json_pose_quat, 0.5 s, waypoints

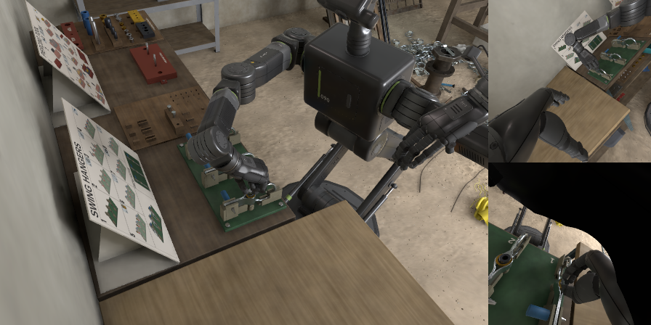R 522 61 81, -1 1 -100, -91 42 1, 8, tips 15 35 125, 24 57 126, 6 58 126, -10 40 66, -21 39 60. L 326 366 312, 0 0 -100, -87 49 0, 96, tips 15 12 123, 21 -106 124, 4 -106 125, -13 -107 122, -28 -104 102. Base. Camera 999 546 861, -48 -52 -71, -75 67 2
{"right": {"position": [0.522, 0.061, 0.081], "rotation": [0.003, 0.539, -0.842, -0.005], "gripper": 0.008, "thumb": [0.015, 0.035, 0.125], "index": [0.024, 0.057, 0.126], "middle": [0.006, 0.058, 0.126], "ring": [-0.010, 0.040, 0.066], "little": [-0.021, 0.039, 0.060]}, "left": {"position": [0.326, 0.366, 0.312], "rotation": [0.001, 0.505, -0.863, -0.001], "gripper": 0.096, "thumb": [0.015, 0.012, 0.123], "index": [0.021, -0.106, 0.124], "middle": [0.004, -0.106, 0.125], "ring": [-0.013, -0.107, 0.122], "little": [-0.028, -0.104, 0.102]}, "base": [0.000, 0.000, 0.000]}

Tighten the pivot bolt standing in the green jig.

{"right": {"position": [0.522, 0.061, 0.079], "rotation": [0.003, 0.321, -0.947, 0.001], "gripper": 0.000, "thumb": [0.017, 0.051, 0.119], "index": [0.022, 0.050, 0.123], "middle": [0.006, 0.052, 0.123], "ring": [-0.010, 0.040, 0.062], "little": [-0.020, 0.040, 0.056]}, "left": {"position": [0.326, 0.366, 0.311]}}
